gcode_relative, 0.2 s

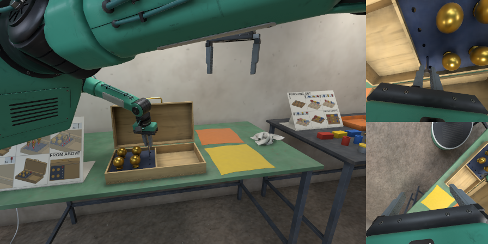R 406 -435 477, 0 0 -100, 0 100 0, 110. L 540 5 107, 21 6 -98, -27 96 1, 16. Base. Camera -116 -583 494, 82 48 -30, 50 -87 -2

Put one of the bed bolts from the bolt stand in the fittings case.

T2 G91 G1 X0.1 Y0.1 Z-1.6 A0.0 B0.0 C0.0 S9.8
